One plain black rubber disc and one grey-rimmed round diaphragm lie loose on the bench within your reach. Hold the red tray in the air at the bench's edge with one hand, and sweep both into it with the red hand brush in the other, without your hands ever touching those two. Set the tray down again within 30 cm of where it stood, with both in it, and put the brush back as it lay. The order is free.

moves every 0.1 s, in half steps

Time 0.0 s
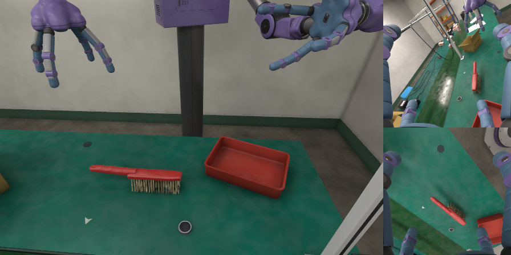C535 R412557408500600500600500494195t500390679i609500679m500609679r391500679 L559528389404507473472480594195t500610679i610500679m500390679r390500679

Rt500501500i499500500m500499500r501500500 Lt500499500i499500500m500501500r501500500
R506504501500498498500t500512500i488500500m500488500r512500500 L502506502502500498500t500488500i488500500m500512500r512500500
R517508503501494494500 L507516503505498495500i488500500m500512500r512500500
R534516509502488486500t500510500i489500500m500489500r511500500 L513534504509496491500t500489500i489500500m500511500r511500500
R555526513500482476500t500506499i490500499m500490499r510500499 L521556507516492483500t500494500i489500500m500511500r511500500
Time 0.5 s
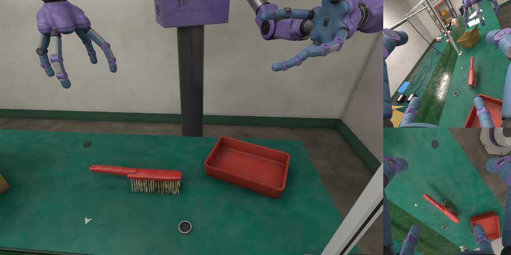C535 R418560409507600501600493501174t500403679i596500679m500596679r404500679 L561533390405513471469476592174t500597679i597500679m500403679r403500679

R578532520499476466500t500505500i489500500m500489500r511500500 L530580511523490476500t500495500i489500500m500511500r511500500
R599532523497472458500t500505500i489500500m500489500r511500500 L537600514528486471500t500495500i489500500m500511500r511500500
R613526524496470452500t500507500i488500500m500488500r512500500 L543616513531486467500t500494500i489500500m500511500r511500500
R618518526493472446500t500508500i489500500m500489500r511500500 L545622515533484464500t500493500i489500500m500511500r511500500
R613508522489476447500t500509500i489500500m500489500r511500500 L543614513533484466500t500492500i489500500m500511500r511500500
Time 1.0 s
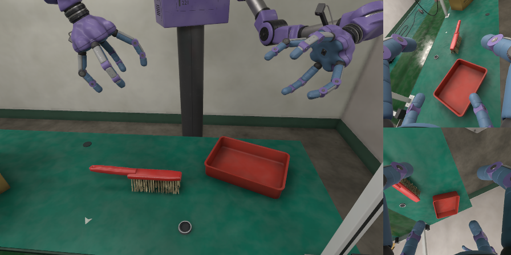C535 R447566417546588505585454526146t500413679i579500679m500579679r421500679 L572563394418547468449464578147t500587679i580500679m500420679r420500679

R604498518488480449500t500509500i488500500m500488500r512500500 L536604512529486469500t500491500i489500500m500511500r511500500
R595490513486484454500t500509500i488500500m500488500r512500500 L534598511527488469500t500491500i488500500m500512500r512500500
R586484508485490458500t500509500i488500500m500488500r512500500 L532594511526488472500t500491500i488500500m500512500r512500500
R576478506485494460500t500509500i488500500m500488500r512500500 L530586509524488474500t500491500i488500500m500512500r512500500
R568474505487496459500t500509500i488500500m500488500r512500500 L530580509523490476500t500491500i488500500m500512500r512500500
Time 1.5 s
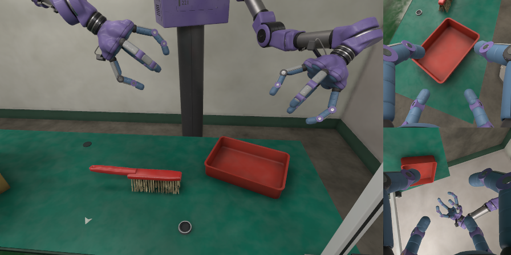C535 R471561420576565503558430542115t500428679i562500679m500562679r438500679 L581589397436572474432461562116t500573679i563500679m500437679r437500679

R557474499488500463500t500511500i488500500m500488500r512500500 L524564508519492479500t500489500i488500500m500512500r512500500
R546476495487504470500t500512500i488500500m500487500r512500500 L519552505514494484500t500488500i488500500m500512500r512500500
R540476498487504472500t500512500i487500500m500487500r513500500 L517546503512494486500t500488500i494500500m500506500r506500500
R538472498487504472500t500512500i489500500m500489500r511500500 L515546506512494486500t500488500i494500500m500506500r506500500
R539466492487506470500t500512500i494500500m500494500r506500500 L515544506510494488500t500488500
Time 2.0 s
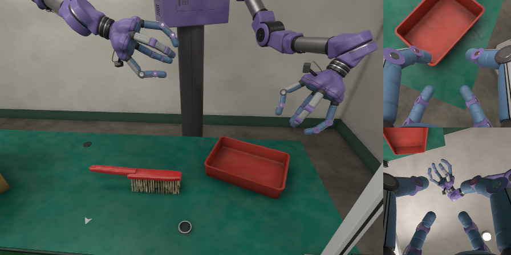C535 R483553420591541496538422549079t500446679i544500679m500544679r456500679 L587604399448583482423464553086t500555679i550500679m500450679r450500679

R539460488484510466500t500512500i496500500m500496500r504500500 L515546506509496491500t500497499i493500499m500507499r507500499
R540456483484514464500t500502499i497500499m500497499r503500499 L517544503507496491500t500495500i499500500m500501500r501500500
R535454476484522462500t500503499i493500498m500493498r507500498 L513534504505498493500t500497500
R527450467483528458500t500505500i499500500m500500499r501500500 L509526503505498493500
R515454457483534460500t500504500i497500499m500497499r503500499 L506516501
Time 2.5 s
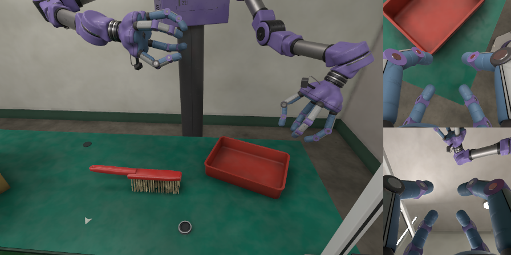C535 R492539413597506475520420556064t500455679i539500678m500539678r461500678 L590613400454587485420465549076t500548679i548500679m500452679r452500679

R503456445486542464500t500505499i494500498m500494498r506500498
R488472437491552469500t500502500i502500500m500502501r498500500
R473492431496558476500i504500501r496500501
R463524433506558485500
R462552437517558495500
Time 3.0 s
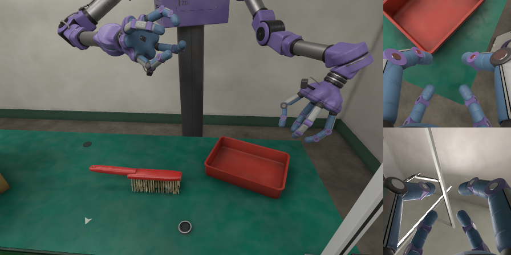C535 R486537395573486433528417548063t500458679i541500678m500541679r459500678 L590614400454588485420466549076t500548679i548500679m500452679r452500679

R468572452525548504500
R481586471528534512500
R489592482529526518500
R503604493534518523500
R517618505539508528500
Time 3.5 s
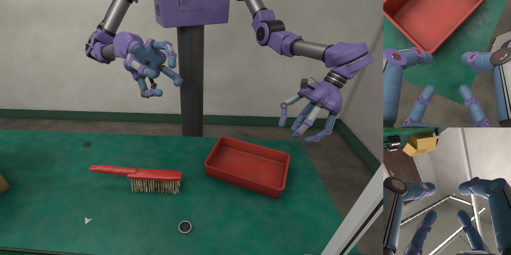C535 R483562388553516417549414515063t500458679i541500678m500541679r458500678 L590614400454588485420466549076t500548679i548500679m500452679r452500679

R535622519540496532500
R551620530538484532500
R565610536534472533500
R573602537532462533500
R578592530526456534500
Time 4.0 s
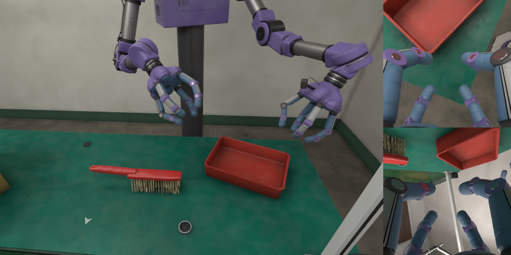C535 R499594398558554439572430506063t500458679i542500679m500541679r458500679 L590614400454588485420466549076t500548679i548500679m500452679r452500679

R578586522522452535500
R572580507518452536500
R564576494516454538500
R551570478515460540500
R535562468513466541500
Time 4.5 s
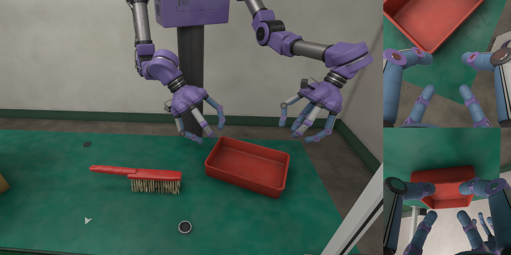C535 R516615398553580472584455530063t500458679i542500679m500541679r458500679 L590614400454588485419466549076t500548679i548500679m500452679r452500679

R517544469510478535500
R506526477506488523500
R500510488504496514500
R497504496501500506500
R500500500
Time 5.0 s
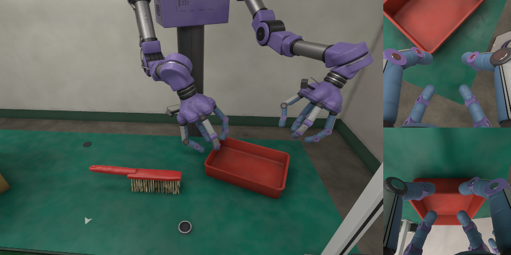C535 R517620394542588479587467536063t500458679i542500679m500541679r458500679 L590614400454588485420466549076t500548679i548500679m500452679r452500679

hold
R500502500t500504500i496500500m500495500r504500500
R500508500
R502518498t500504500i496500500m500495500r504500500
R504530497t500504500i496500500m500495500r504500500
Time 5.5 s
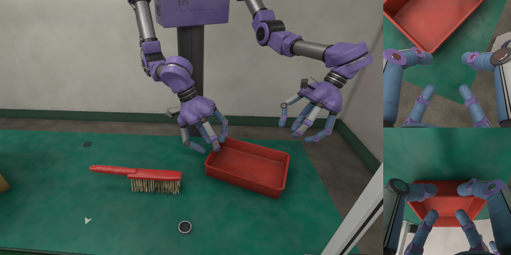C535 R517623394542588479587467536054t500463679i538500679m500537679r462500679 L590613400454588485420466549076t500548679i548500679m500452679r452500679

R504536497t500504500i496500500m500495500r504500500
R504540497t500504500i496500500m500495500r504500500
R505540495t500504500i496500500m500495500r504500500
R504534497t500504500i496500500m500495500r504500500
R504524497t500504500i496500500m500495500r504500500
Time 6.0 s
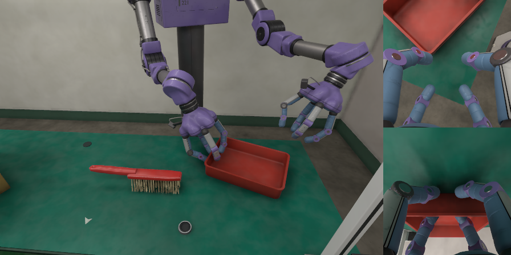C535 R518633393542588479587467536041t500469679i532500679m500530679r468500679 L590614400454588485420466549076t500548679i548500679m500452679r452500679

R502514500t500504500i495500500m500495500r505500500
Rt500504501i495500500m500495500r505500500
Rt500503501i496500500m500495500r505500500
Rt500503501i496500500m500494500r505500500
Rt500504500i495500500m500494499r505500500
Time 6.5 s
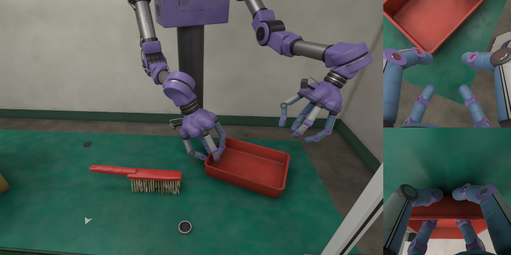C535 R519634393542588479587467536026t500476679i526500679m500522679r475500679 L590613400454588485420466549076t500548679i548500679m500452679r452500679

R500502500t500504500m500494499r505500500
Rt500504500i495500500m500494500r505500500
Rt500504500i495500500r505500500
Rt500504500i495500500m500495500r505500500
Rt500504501i495500500m500494500r505500500
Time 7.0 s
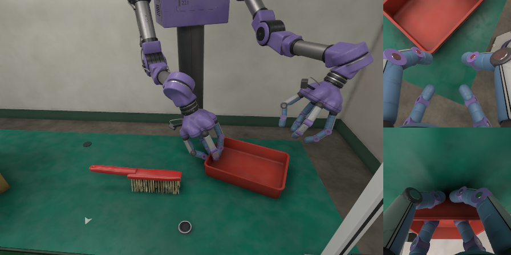C535 R519634393542588479587467536013t500483679i519500679m500516679r481500679 L590613400454588485420466549076t500548679i548500679m500452679r452500679

Rt500504501i495500500m500494500r506500500
Ri500500499m500499499r506500500
Rt500502499i498500499m500497498r502500499
Rt500505497i494501497m500491495r506500496
Rt500507495i489500495m500486493r509499494
Rt500507496m501486493r510499494
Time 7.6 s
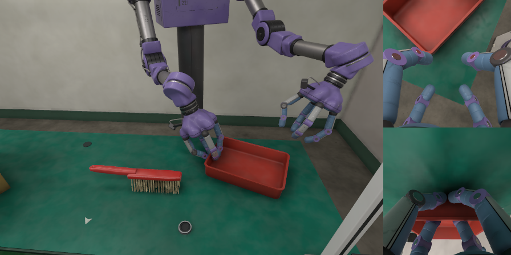C535 R519634393542588479587467536009t500485679i516499679m499514680r485501679 L590614400454588485420466549076t500548679i548500679m500452679r452500679

Ri491502496
R500490498m501488494
R501480496i494504497
R500472488500492498500
R499472482500482498500
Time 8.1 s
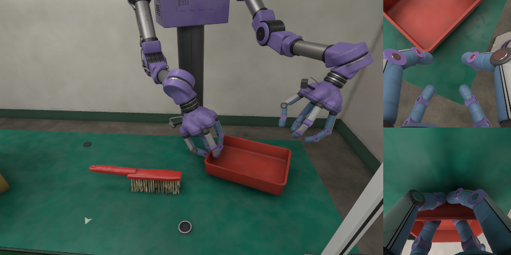C535 R519631392542588480587467538008t500486679i514497678m499513680r486500678 L590613400454588485420466549076t500548679i548500679m500452679r452500679

R498482478500474500500i494505497
R498492478500470500500
R498498478500468498500
R498498478500466498500i494506497r508498496
R498500478500466500500
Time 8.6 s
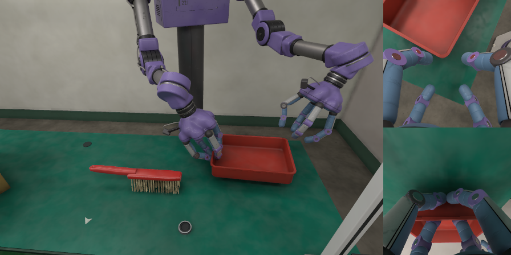C535 R519628386546588493573467560008t500486679i514498678m499513680r486500678 L590613400454588485419466549076t500548679i548500679m500452679r452500679

R501500480500466500500
R499500480500468500500i494507496
R498500478500468500500
R498500478500468500500
R500498478500468498500
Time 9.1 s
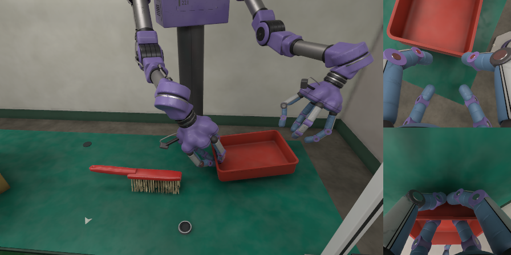C535 R519629381546588508551467579008t500486679i513499677m499513680r486500678 L590614400454588485419466549076t500548679i548500679m500452679r452500679

R499498482498472498500
R500498488498480500500
R501500496500490500500
hold
hold
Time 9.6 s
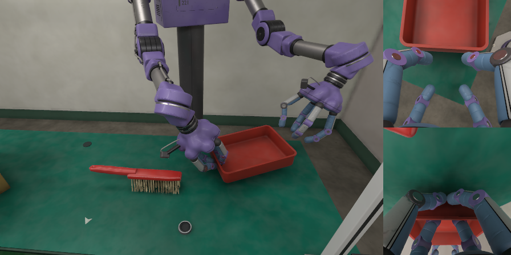C535 R519629379545588515538467586008t500486679i513499677m499513680r486500678 L590614400454588485420466549076t500548679i548500679m500452679r452500679

Rt499506497i495506498
Lt500495500i495500500m500505500r505500500
L493500497
L483498493501502496500t500494500i494500500m500506500r506500500
L463496484501506492500t500495500i494500500m500506500r506500500
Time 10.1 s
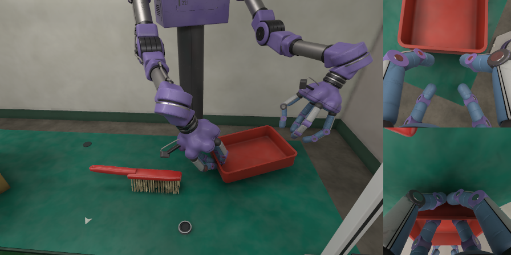C535 R519629379545588514538467586008t500486679i513500677m499514680r486500678 L589613399455588486419466549067t500543679i543500679m500457679r457500679

L450496476500508490500t500495500i495500500m500506500r506500500
L452506477501506492500t500495500i494500500m500506500r506500500
L463518484501504494500t500495500i494500500m500506500r506500500
Rt499506497i496505498m502487493 L478532491t500495500i494500500m500506500r506500500
L487536494500500498500t500495500i494500500m500506500r506500500
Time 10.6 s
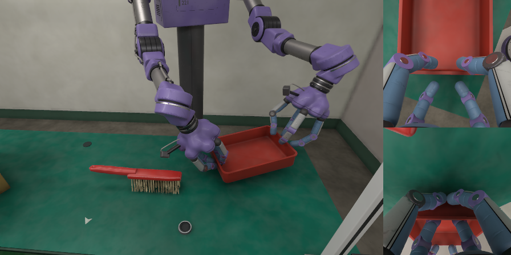C535 R519629379545588514538467586008t500486679i513500677m499513680r486500678 L578617394460591489420471553051t500535679i535500679m500465679r465500679

L494534499t500495500i494500500m500506500r506500500
L496524499t500495500i494500500m500506500r506500500
L498514498t500495500i494500500m500506500r506500500
Lt500495500i494500500m500506500r506500500
Rt499506496i497505498m502486492 L500500500t500495500i494500500m500506500r506500500
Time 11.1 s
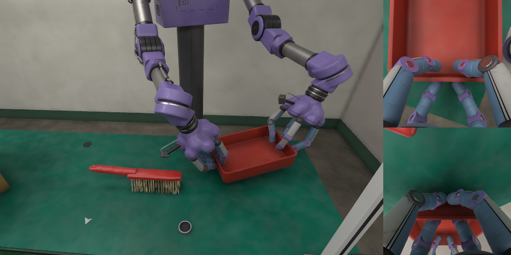C535 R519629379545588514538467586008t500486679i513499677m499513680r486500678 L577623394460591489420471552034t500528679i527500679m500474679r474500679

Rt499506496 Lt500495500i494500500m500506500r506500500
Rt499506497 Lt500495499i494500499m500506499r506500499
Rt499506497 Lt500495499i494500499m500507499r507500499
Rt499506497 Lt500495500i494500499m500506499r506500499
Rt499506497 Li495500500m500505500r502500500
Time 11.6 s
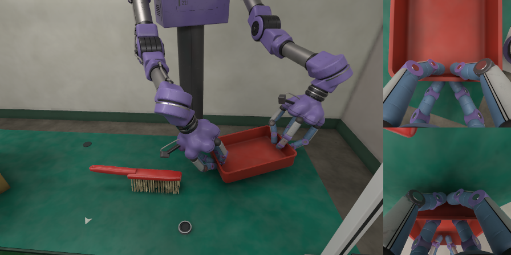C535 R519629379545588514538467586008t500486679i513499677m499513680r486500678 L577623394460591489420472552019t500520679i518500679m500482679r481500679

Rt499506497 Lt500502500i495500500m500500499r500500499
Rt499506497 Lt500498498i498500498m501503498r503501498
Rt499506497 Lt500495497i494500496m501507496r508501496
Rt499506497 Lt500494498i494500496m501508497r508501497
Rt499506497
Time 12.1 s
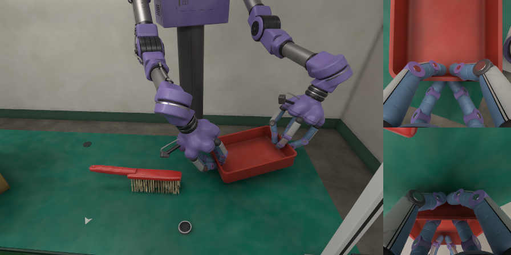C535 R519628379545588514538467586008t500486679i513499677m499513680r486500678 L578623394461591489420472552015t500519678i516501678m499484678r484499678

Rt499506497
R500500500t499506497 Lt500496498m502504497
Rt499506497 Li493499496m503504498r504503498
Rt499505498i497504499m502488494r507499497
Rt500502499i499501500m501496498r503500499
Rt500499500i501500500m500501500r499500500
Rt500497500i503500500m500503500r497500500 Lm502505497r505502497
R500500500500500500500t500495500i506500500m500505500r495500500
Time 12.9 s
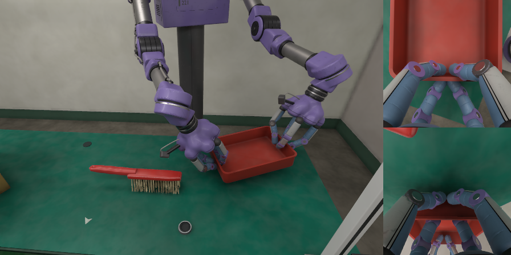C535 R519628379545588514538467586012t500484679i515499677m498515680r484500679 L578623394461591489419472552013t500518678i516501678m498486678r485498678

Rt500484500i517500501m501519499r484500500
Rt500475499i528501501m502529498r474500500
Rt500468499i536501501m501536498r465500500
Rt500471500i531501501m501531500r469500500
Rm500519500
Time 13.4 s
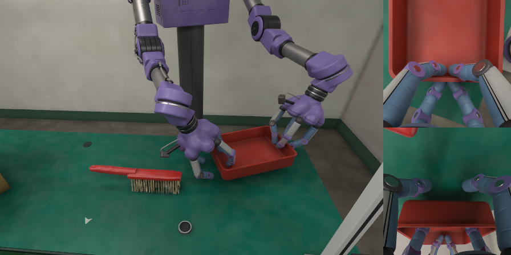C535 R519628379545588514538467586088t500446679i553500679m500554679r447500679 L577623394461591489420472552012t500518678i516501678m499486677r486498677

Ri509500500
Rm500503500
hold
R498492500
R496480499
R494462499
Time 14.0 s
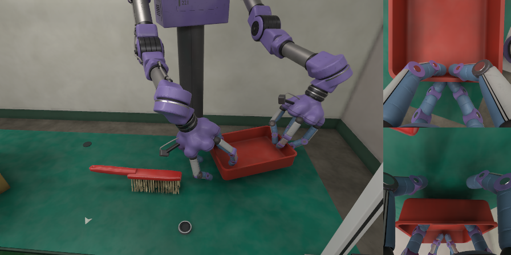C535 R518626379545588514538467586098t500441679i558500679m500559679r441500679 L577623394461591489420472552012t500518678i516501678m499486677r486498677

R491446497
R483438497500502502500
R473440494501504504500
R444456489499510508500 L499500508500502502500
R416474481498518512500 L497500521m501504498r504501498
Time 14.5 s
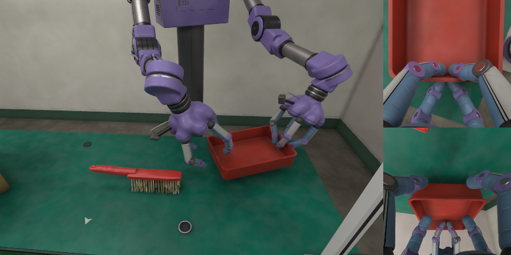C535 R511612377542590511543469585098t500441679i558500679m500559679r441500679 L577622395460591489420471553012t500518678i516501678m499486677r486498677

R399484478496524515500 L493502544500506502500
R395486476494526515500 L488504567500510502500
R393486477495526517500 L486506587501512504500
R393486477497526517500 L484508600501512506500
R395490476497524517500 L485508606501514506500
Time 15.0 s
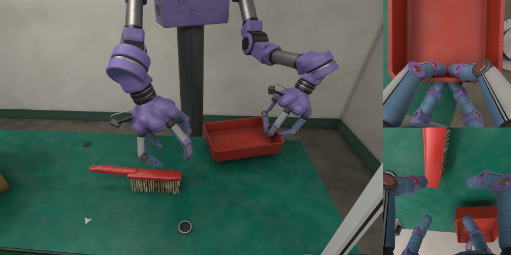C535 R483608370530595499565480573098t500441679i558500679m500559679r441500679 L574623413458590491425470559012t500517678i516500678m498486677r486498677

R397498476496522515500 L483508606501516506500
R412512480496516511500 L483506606503516506500
R431524485 L483508606503514506500
R454524491498502502500 L484510604503514508500
R473516494 L484516600503516508500
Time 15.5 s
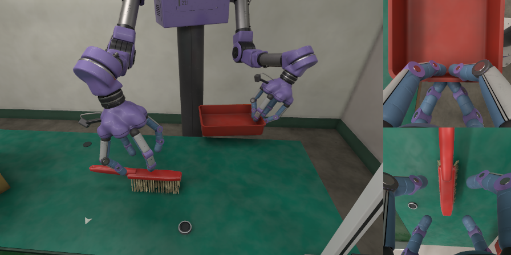C535 R461611364523597493575487565098t500441679i558500679m500559679r441500679 L569625442454589496434468568012t500517678i516501678m498486677r486498677

R487508496 L487540583503514506500m500504498
L489568560503510504500
L495592533
L498602512r504500498
L500596500
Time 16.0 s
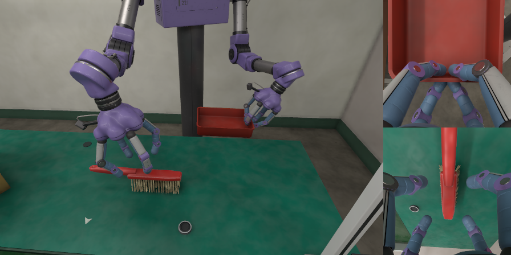C535 R460612364522597493575488565098t500441679i558500679m500559679r441500679 L567644455452588501440466572012t500517678i516500678m498486677r486498677

L500582500
L500558500m501504498
L500536500
L500516498
hold
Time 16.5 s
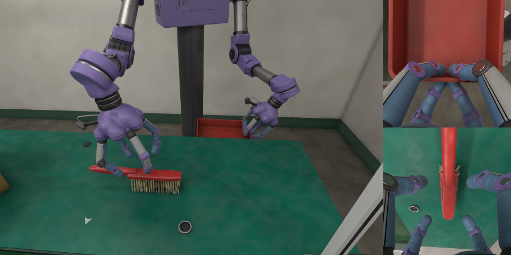C535 R460613364522597493575488565098t500441679i558500679m500559679r441500679 L567658455452588501440466572012t500517678i516501678m498486677r486498677

hold
hold
R500508500t500505500i495500500m500495500r505500500
R502516500
R504528499t500505500
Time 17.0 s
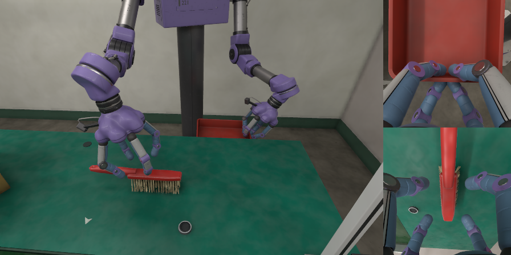C535 R460615364522597493575488565090t500445679i555500679m500555679r445500679 L567658455452588501439466572011t500517678i516500678m498486677r486498677

R506534499t500505500i495500500m500495500r505500500
R504538499t500505500i495500500m500496500r505500500
R504536499t500505500m500496500
R504530499t500505500i495500500m500496500r505500500
R504522499t500505500i496500500m500496500r504500500
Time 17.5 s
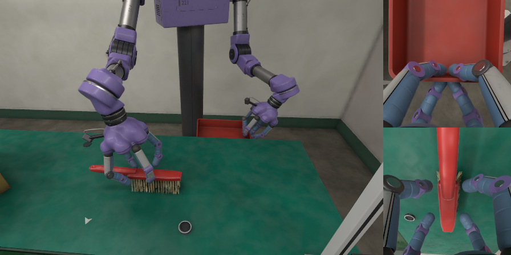C535 R461624364522597493575488565077t500453679i548500679m500549679r451500679 L567658455452588501439466572011t500517678i516500678m498486677r486498677

R502512500t500505500i496500500m500496500r504500500
Rt500505500i496500500m500496500r504500500
Rt500505500i496500500m500496500r504500500
Rt500505500i496500500m500496500r504500500
Rt500505500i496500500m500496500r504500500
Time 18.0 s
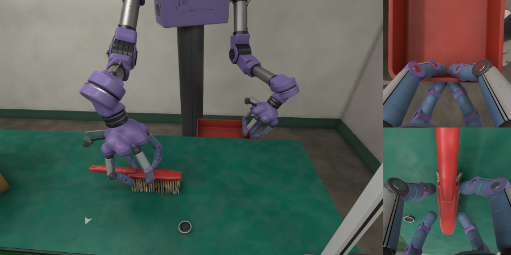C535 R462625364522597493575488565063t500461679i543500679m500543678r457500679 L567658455452588501439466572011t500517678i516500678m498486677r486498677

Rt500505500i496500500m500496500r504500500
Rt500505500i496500500m500496500r504500500
Rt500505500i495500500m500496500r504500500
Rt500500499i501500500m500496500r504500500
Rt500499500m500501500r504500500
